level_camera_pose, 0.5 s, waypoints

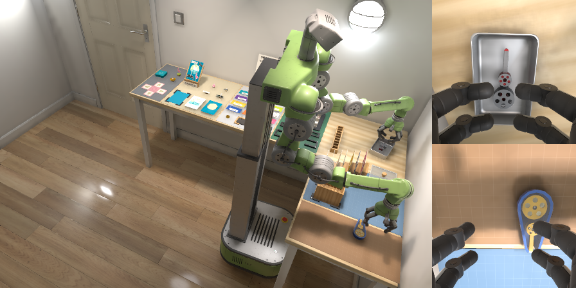R 764 1213 808, 0 100 0, -91 0 42, 64, tips 18 -40 147, 18 40 146, -18 40 147, -18 -40 146. L 1040 1208 1391, 0 100 -1, -77 0 64, 20, tips 18 18 131, 18 -18 131, -18 -18 130, -18 18 130. Base. Camera 1301, 2 68 74, 100 -3 0
R691803452500600500409500542064t500500500i500500500m500500500r500500500 L760802598500600499423500564020t500500500i500500500m500500500r500500500 B500500500

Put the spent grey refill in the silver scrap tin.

Rr500499500 L760801598499600500423500564020m500500501r500501500
